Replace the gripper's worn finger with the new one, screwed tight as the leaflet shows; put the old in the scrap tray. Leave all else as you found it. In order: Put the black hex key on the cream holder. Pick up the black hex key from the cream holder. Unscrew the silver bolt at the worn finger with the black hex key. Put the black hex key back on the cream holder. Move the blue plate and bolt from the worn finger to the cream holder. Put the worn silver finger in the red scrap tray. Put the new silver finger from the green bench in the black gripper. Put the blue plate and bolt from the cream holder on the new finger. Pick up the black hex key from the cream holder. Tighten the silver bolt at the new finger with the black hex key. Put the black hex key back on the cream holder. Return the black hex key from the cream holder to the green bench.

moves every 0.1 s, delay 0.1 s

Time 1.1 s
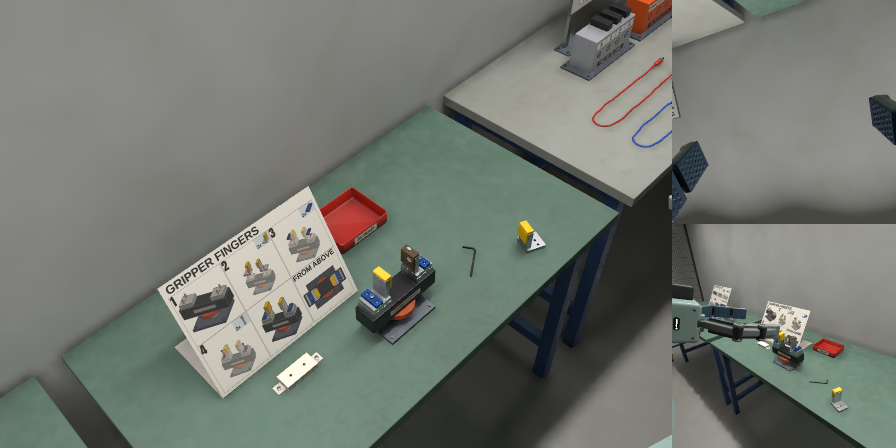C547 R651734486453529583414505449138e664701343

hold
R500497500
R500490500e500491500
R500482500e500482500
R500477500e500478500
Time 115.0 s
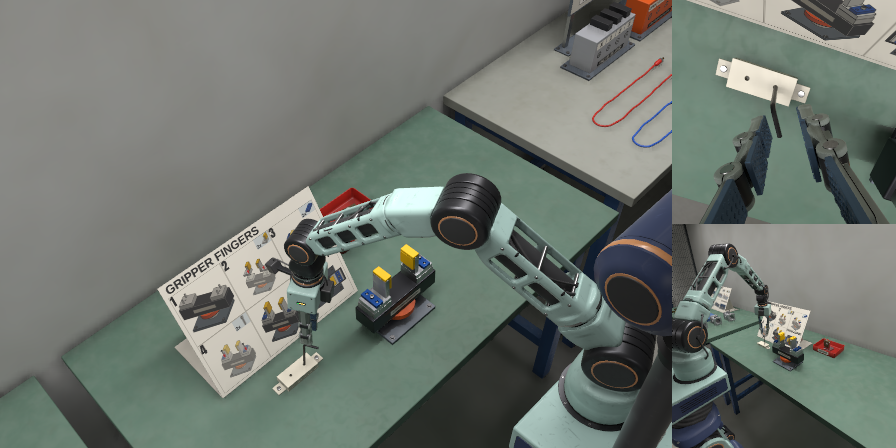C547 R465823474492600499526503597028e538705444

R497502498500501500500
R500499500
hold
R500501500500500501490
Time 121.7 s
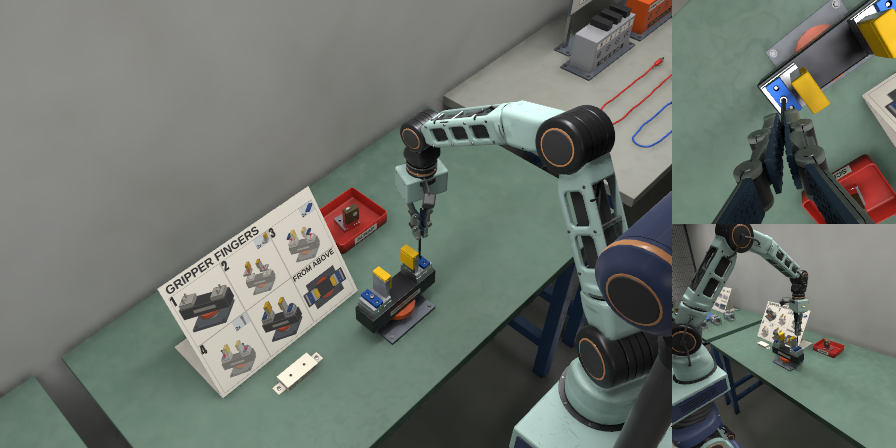C547 R529799523500600499405500468004e582689467

R500501500500555500500
R500501500500556500500
R500501500500556499500
R499501500500556499500
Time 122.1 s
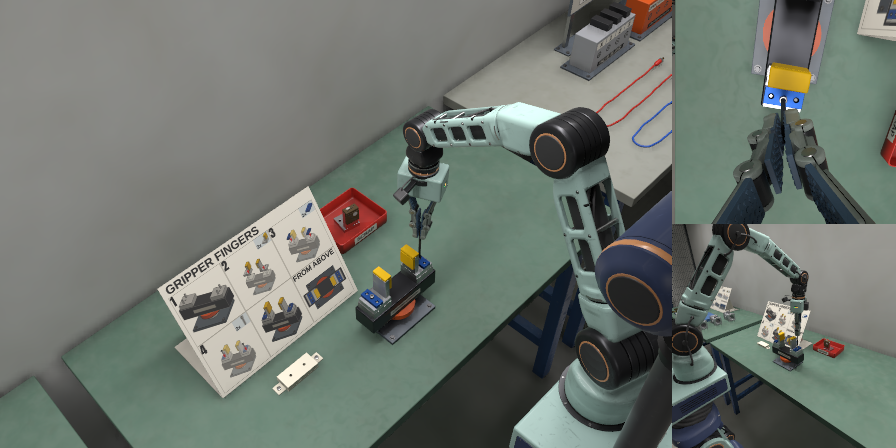C547 R529799523499600499412499548004e579688463

R499501500500556499500
R499501500500555500500
R499501500501555500500
R499501500501557500500
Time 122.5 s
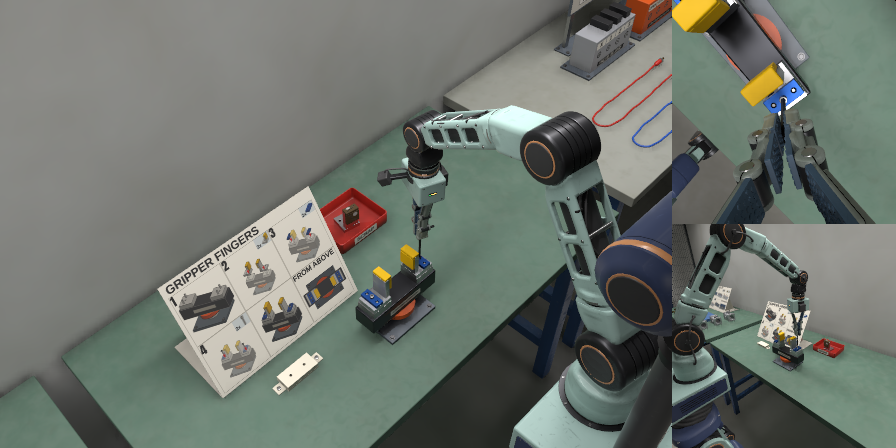C547 R529799523499600500476500597004e574687460

R499501500500557500500
R499501500500555500500
R499501500500556500500
R499501500501556500500e486502491
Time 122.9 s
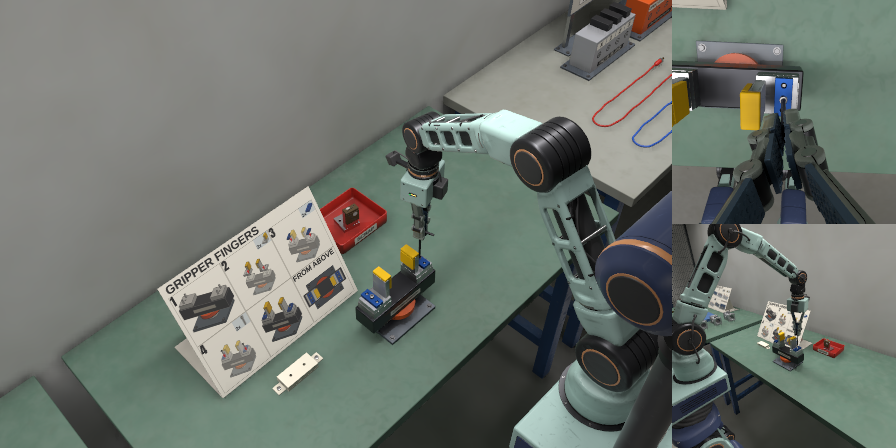C547 R529799523500600501558500582004e570687456

R499501501501556500500
R499501501500556499500
R499501501500555500500
R499501500501557500500
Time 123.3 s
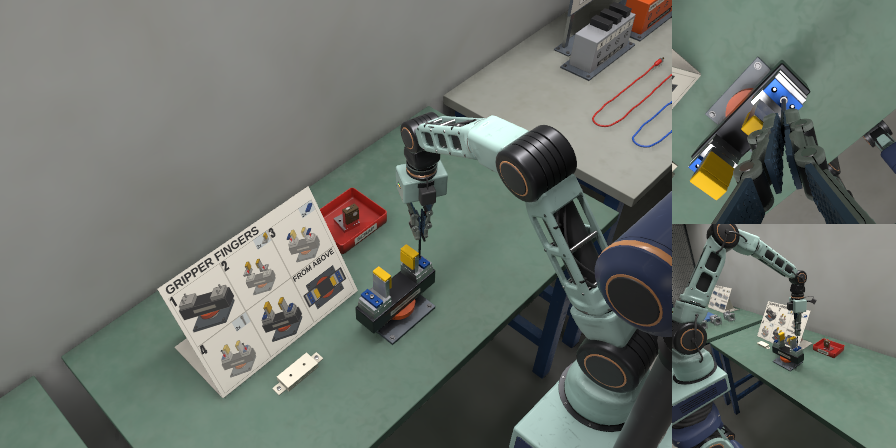C547 R529799523501600500599499512004e564689453

R500501500501556499500
R499501501501556499500
R500501501500555500500
R500501501501555500500
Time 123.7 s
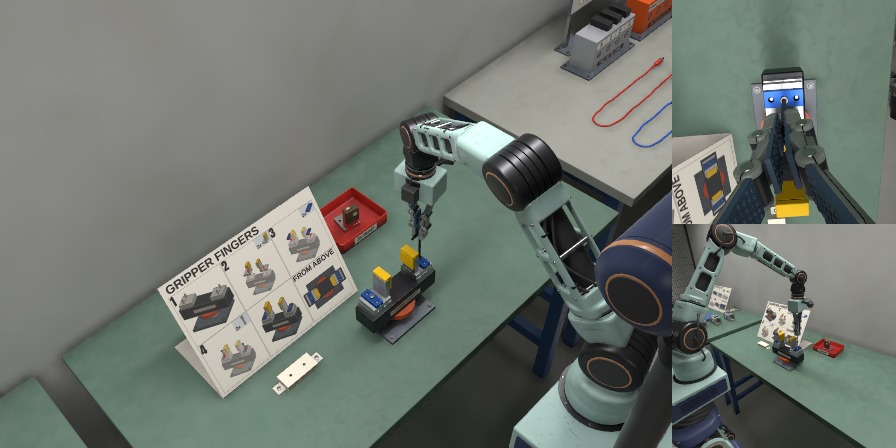C547 R529799523501600500574499433004e559690450

R500501500501555499500
R499501500500556499500e482508492
R499501500500555499500
R499501500500557499500
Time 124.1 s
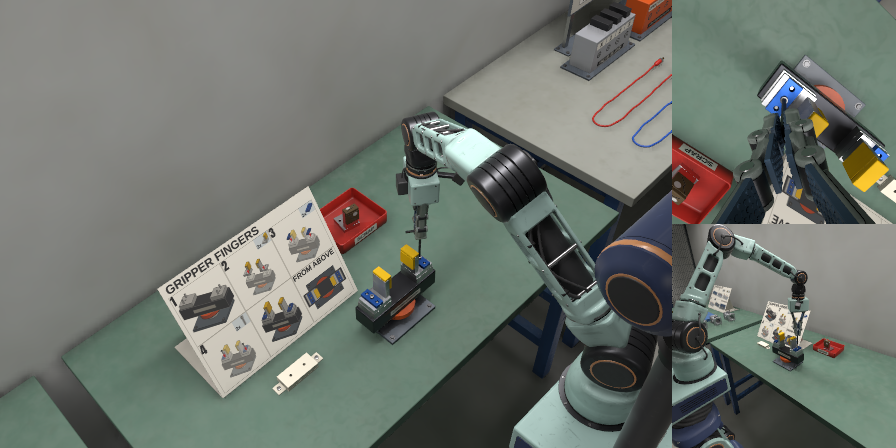C547 R529799523501600499500499400004e553693448

R500501500501556499500
R500501500501551500500
R499499501500529500500
R499497501500505500500
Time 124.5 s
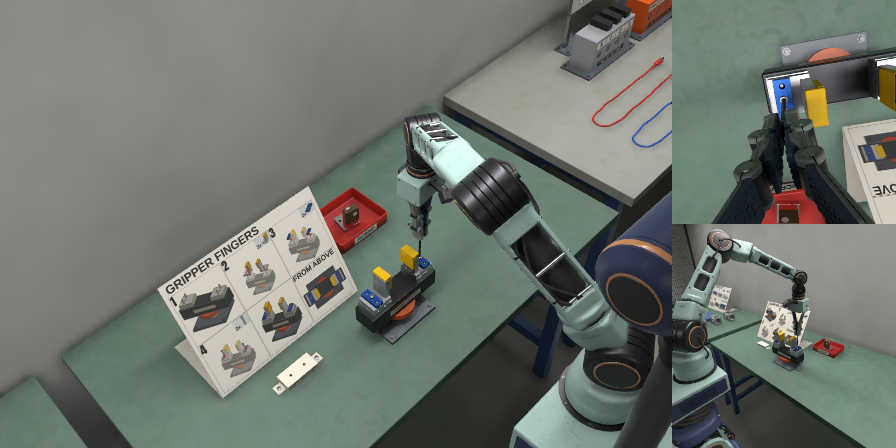C547 R529799523500600499431499428004e546696444

R500495501500496500500
R500493500501491501500
R500493500500473501500
R500493500500454500500
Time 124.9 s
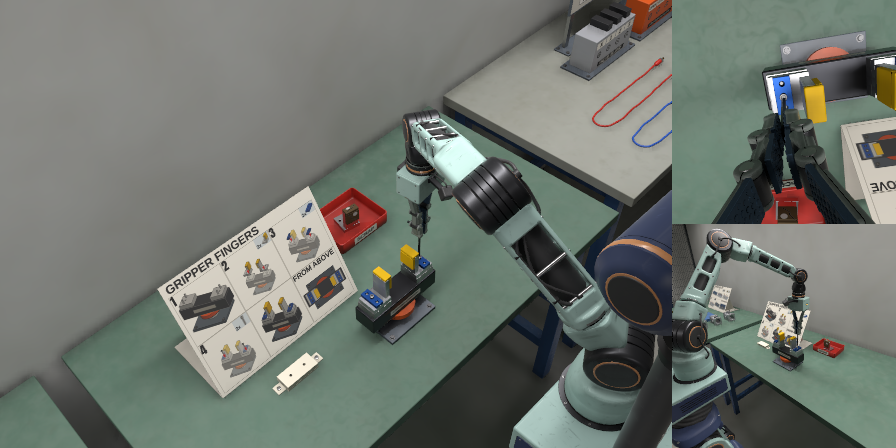C547 R529797523500600499439500421004e547696444

R500495500500446500500
R500497500500443501500
R500499500499444501500
R501500500500444500500
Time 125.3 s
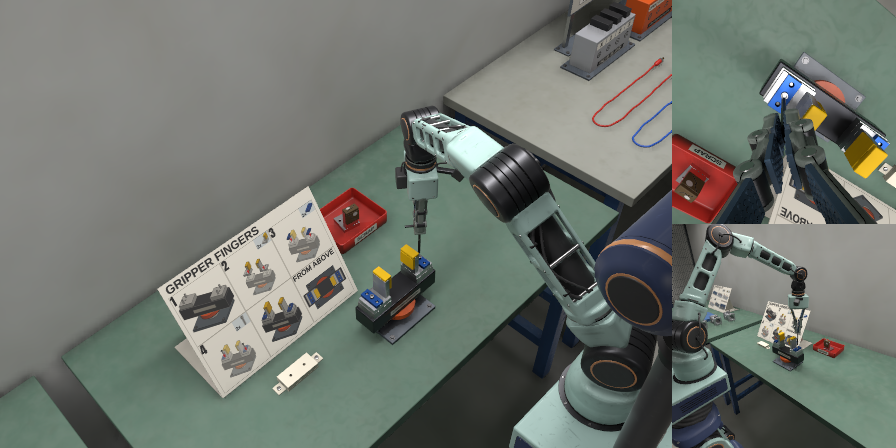C547 R529795523501600500515500401004e553692446

R500500500500444500500
R500500499500444501500
R500500500499443501500
R501500499500445500500
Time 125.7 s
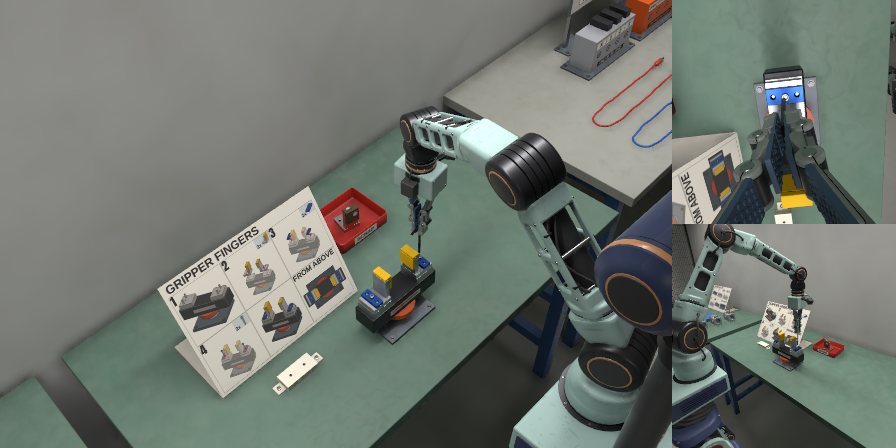C547 R529795523501600501585500447004e560689449

R500500500500445501500
R500500500500444501500e509498505
R500500500500444500500
R500500500500443500500
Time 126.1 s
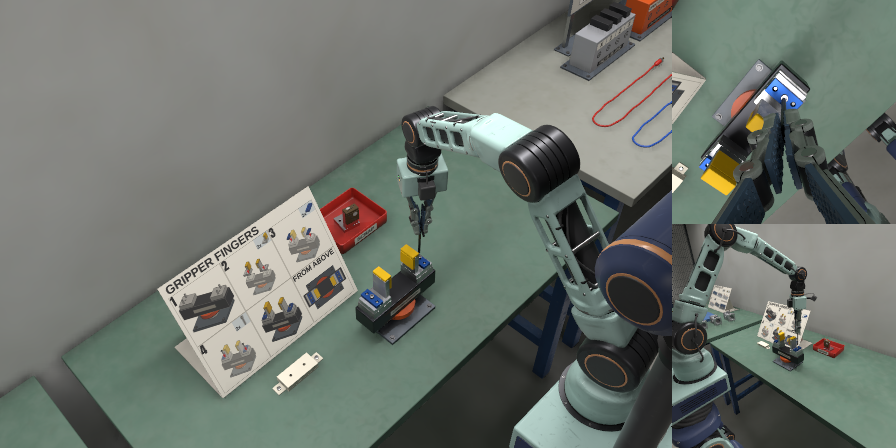C547 R529795523500600501596500527004e565687452

R500500500500443500500
R501500501499443501500
R500500500499444501500
R500500500500444501500
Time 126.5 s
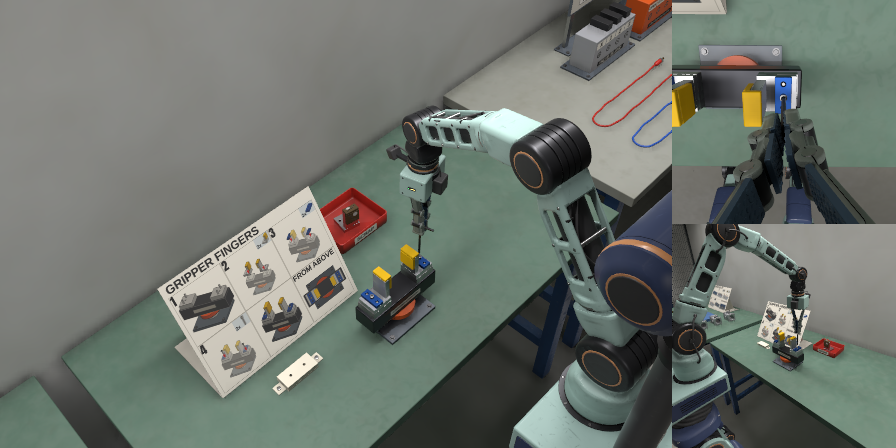C547 R529795523499600501543500590004e569687455

R500500500500443501500
R500500500500444500500
R500500500500445500500
R500500500500444501500
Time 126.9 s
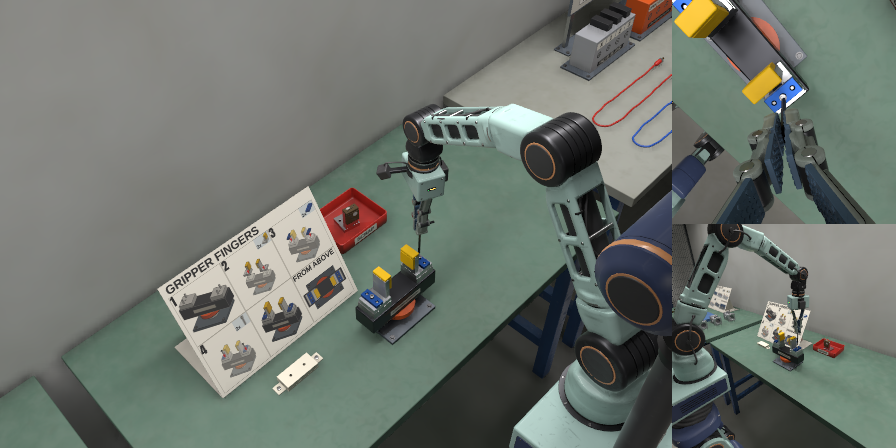C547 R529795523499600500461500592004e574686458

R500500500500443501500
R500500500500447501500
R500501500500459500500
R500501500500475500500
